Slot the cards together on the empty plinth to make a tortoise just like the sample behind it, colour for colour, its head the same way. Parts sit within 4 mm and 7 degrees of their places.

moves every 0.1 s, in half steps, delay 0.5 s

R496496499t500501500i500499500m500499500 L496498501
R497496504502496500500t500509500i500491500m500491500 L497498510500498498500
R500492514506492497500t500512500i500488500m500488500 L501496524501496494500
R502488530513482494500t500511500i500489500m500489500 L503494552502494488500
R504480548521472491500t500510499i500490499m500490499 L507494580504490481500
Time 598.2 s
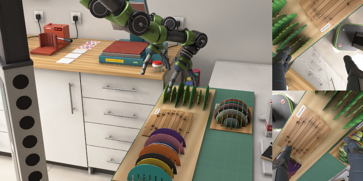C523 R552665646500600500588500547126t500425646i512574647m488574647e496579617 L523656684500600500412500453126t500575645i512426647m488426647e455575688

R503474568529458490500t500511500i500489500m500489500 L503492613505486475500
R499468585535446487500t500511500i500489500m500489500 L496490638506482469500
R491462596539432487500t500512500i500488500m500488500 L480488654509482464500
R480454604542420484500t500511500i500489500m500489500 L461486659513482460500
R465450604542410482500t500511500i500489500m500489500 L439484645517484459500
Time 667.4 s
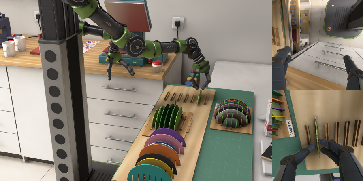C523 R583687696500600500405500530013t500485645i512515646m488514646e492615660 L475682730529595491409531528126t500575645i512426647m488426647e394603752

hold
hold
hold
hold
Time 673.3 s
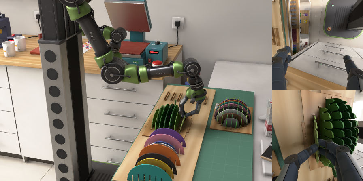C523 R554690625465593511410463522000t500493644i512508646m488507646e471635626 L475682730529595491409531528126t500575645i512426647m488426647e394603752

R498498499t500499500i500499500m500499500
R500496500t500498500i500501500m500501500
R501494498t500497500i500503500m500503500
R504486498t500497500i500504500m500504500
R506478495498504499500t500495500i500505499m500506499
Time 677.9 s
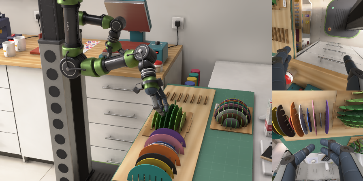C523 R523658575538592488530500595013t500485645i512515646m488514647e429625629 L475664730529595491409531528126t500575645i512426647m488426647e394586752

R500442500e499442502 L500444500e500442500
R500448500e497442500 L500448500e500444500
R500460500e496446502 L500460500e503450500
R499476502e496462502
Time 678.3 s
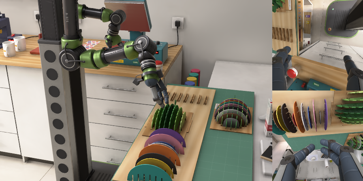C523 R523649575538592488530500595013t500485645i512515646m488514647e429616629 L475655730529595491409531528126t500575645i512426647m488426647e394577752

hold
L500496500
hold
hold
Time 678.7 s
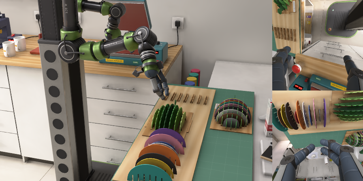C523 R523640575538592488530500595013t500485645i512515646m488514647e429607629 L475646730529595491409531528126t500575645i512426647m488426647e394568752

hold
hold
R497522488501500506500
R495548474503500512500
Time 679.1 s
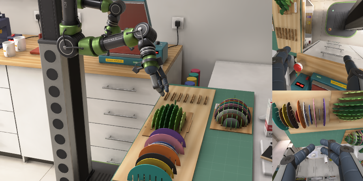C523 R523638575538592488530500595013t500485645i512515646m488514647e429605629 L475645730529595491409531528126t500575645i512426647m488426647e394566753

R489582454506500522500
R486606442508500529500
R481622435510500533500
R481628433511500536500
R481628433511500536500
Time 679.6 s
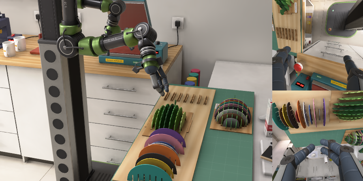C523 R523639574537592488530500595013t500485645i512515646m488514647e430605629 L475644730529595491409531528126t500575645i512426647m488426647e394566753

R481624435511500536500
R482606444508500529500
R485584456507500523500
R491552473
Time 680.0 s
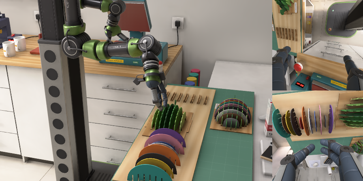C523 R521656566523597493530500595013t500485646i512515646m488514647e438605625 L475644730529595491409531528126t500575645i512426647m488426647e394566753

hold
hold
R498500499499500502500
hold
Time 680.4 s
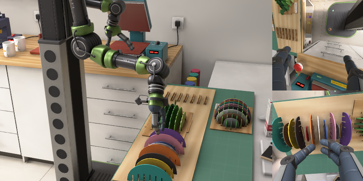C523 R517675556505600499530500595013t500485646i512515646m488514647e449604618 L475644730529595491409531528126t500575645i512426647m488426647e394566753

hold
R499512502
R498526503
R498536503
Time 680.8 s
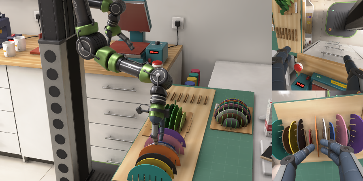C523 R517680553501600500530500595013t500485646i512515646m488514647e452603616 L475644730529595491409531528126t500575645i512426647m488426647e394566753

R498534503
R499524502
hold
hold
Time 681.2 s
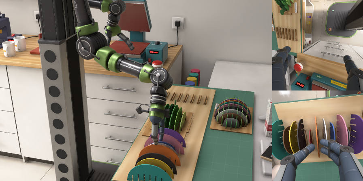C523 R517681553500600500530500596013t500485646i512515646m488514647e452603616 L475644730529595491409531528126t500575645i512426647m488426647e394566753

L499500502
hold
hold
Rt500504500i500496500m500496500
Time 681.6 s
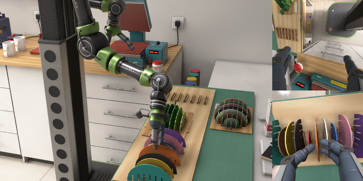C523 R516686554500600500530500596013t500485646i512515646m488514647e453603615 L475644730529595491409531528126t500575645i512426647m488426647e394566753

R498500499t500505500m500495500
Rt500505500i500495500m500495500
Rt500505500i500495500m500495500
Rt500505500i500495500m500495500
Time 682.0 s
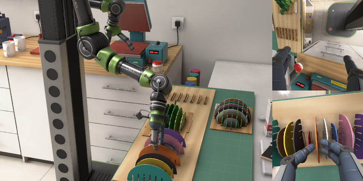C523 R516686554500600500530500596013t500485646i512515646m488514647e453603615 L475644730529595491409531528126t500575645i512426647m488426647e394565752

R500496500t500505500i500495500m500495500
R500484500t500502499i500499499m500498499
R500468500t500508495i500494497m500493496
R500440500t500515492i500489495m500488494
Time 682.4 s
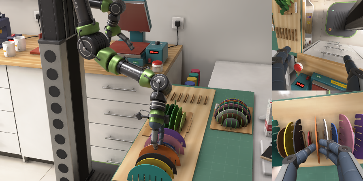C523 R516686553500600500530500596004t500489646i512511646m488510647e453603615 L475644730529595491409531528126t500575645i512426647m488426647e394565752

R499416504t500519489i500486493m500485492
R502392517i500486493
R508384536t500517491
R514400571502500501500
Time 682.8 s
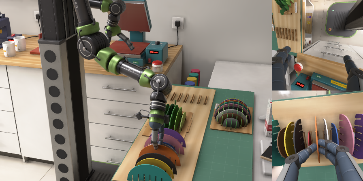C523 R516685553500600500530500596000t500491646i512508647m488508647e453603615 L475644730529595491409531528126t500575645i512426647m488426647e394565752

R521426601504500501500
R526458625
R528478635506500499500
R529490640506500499500
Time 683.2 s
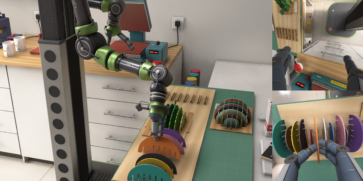C523 R516672554500600499530501595000t500493644i512508646m488507646e449603618 L475644730529595491409531528126t500575645i512426647m488426647e394565752

R530496643506500499500
R531498644506500499500
R531498644506500499500
R530498643506500499500
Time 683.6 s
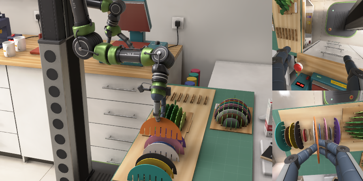C523 R520661569500600500530500596000t500493644i512508646m488507646e446604622 L475644730529595491409531528126t500575645i512426647m488426647e394566752

R530498643506500499500
R530498643507500498500
R530498643
R531496641506500499500
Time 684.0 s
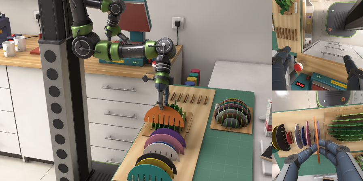C523 R525660591501600502530497595000t500493644i512508646m488507646e445604625 L475644730529595491409531528126t500575645i512426647m488426647e394566752

R530500636506500499500
R524510611
R515520579
R508518546
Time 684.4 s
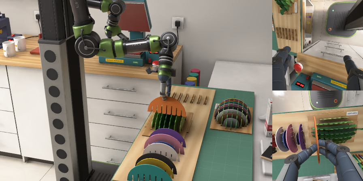C523 R529659613502600505530495595000t500493644i512508646m488507646e448604627 L475644730529595491409531528126t500575645i512426647m488426647e394565752

R501512521503500500500
R501504506
hold
hold
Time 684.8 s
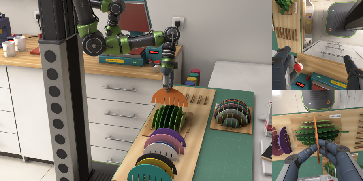C523 R534660633502600507529493595000t500493644i512508646m488507646e454603630 L475644730529595491409531528126t500575645i512426647m488426647e394565752

R501504498503498500500t500516492i500485493m500485493
R502512497504498498500
R502526497
R502540497
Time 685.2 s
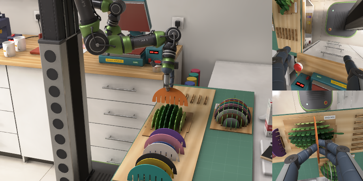C523 R534662637502600508530492595000t500493644i512508646m488507646e454603631 L475644730529595491409531528126t500575645i512426647m488426647e394565752

R500550497
R500556497
R498552499
R500546500
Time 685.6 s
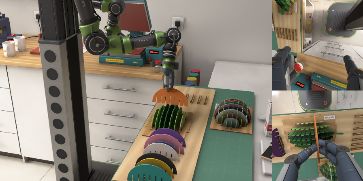C523 R535663637502600509529491595000t500493644i512508646m488507646e454603631 L475644730529595491409531528126t500575645i512426647m488426647e394565752

R499540502
R499538502
R497536500
R498534499
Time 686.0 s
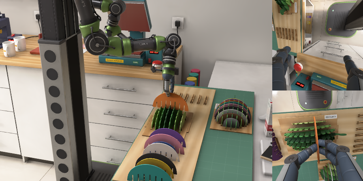C523 R535671637503600509529490595000t500493644i512508646m488507646e455603631 L475644730529595491409531528126t500575645i512426647m488426647e394565752

hold
R498512499
hold
hold
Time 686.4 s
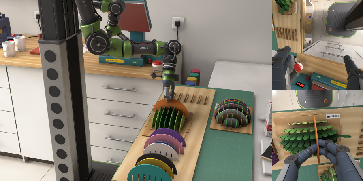C523 R535677637503600509529490595000t500493644i512508646m488507646e456603631 L475644730529595491409531528126t500575645i512426647m488426647e394565752

Rt500512495i500489495m500488495
R500498500t500504498i500496498m500496498
R500496500t500499500i500501500m500501500
R500494500t500498500i500502500m500502500
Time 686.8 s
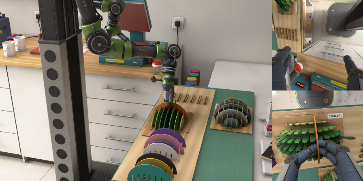C523 R535681637503600510529490595000t500493644i512508646m488507646e457602631 L475644730529595491409531528126t500575645i512426647m488426647e394565752

R500484500t500497500i500503500m500503500
R500472497t500496500i500504500m500504500
R497444490t500495500i500505500m500505500
R495422476i500503500
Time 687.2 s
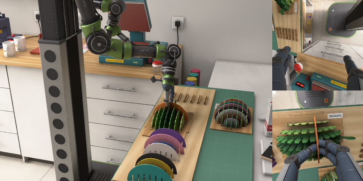C523 R535681637503600510529490595000t500492645i512508646m488508647e456602631 L475644730529595491409531528126t500575645i512426647m488426647e394565752

R488428440499500502500i500502500
R481452403496500502500t500498500
R475486371
R473512357494500501500
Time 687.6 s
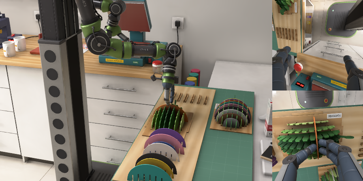C523 R535677636503600509529490595008t500488645i512512646m488512647e456603631 L475644730529595491409531528126t500575645i512426647m488426647e394565752

R473526354494500501500
R471534353493500502500
R471536353493500502500
R472536351493500502500
